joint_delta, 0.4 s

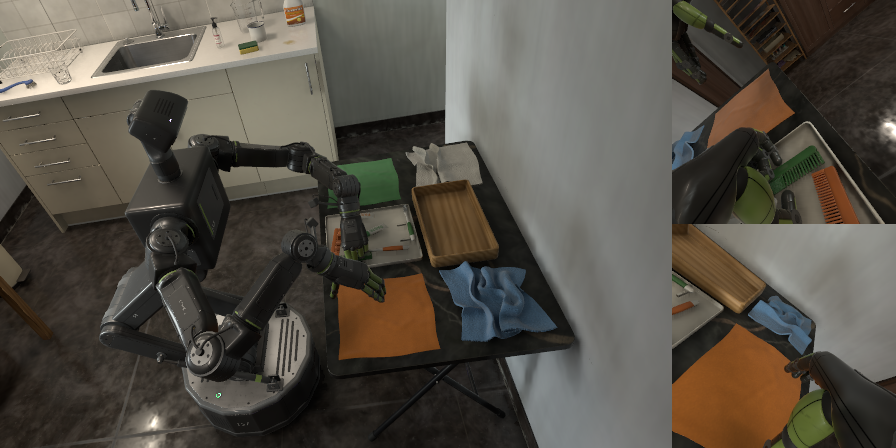R joints 64 61 -47 115 -120 87 -136, 495 -287 125, 0 0 -100, 100 0 0, 96, tips 15 -12 123, 21 106 124, 4 106 125, -13 107 122, -28 104 102. L joints 67 18 -69 85 83 -67 -28, 473 -50 0, 0 0 -100, -6 100 0, 20, tips 17 -22 106, 17 -71 107, 6 -44 74, -10 -40 66, -22 -39 60. Torso joints 255. Base. Camera 576 -1039 1029, -10 74 -66, 99 0 -15

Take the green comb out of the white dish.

R500500500500500501500500 L499500499499499500500492t500496500i500506500m500500500r500500499l500500500
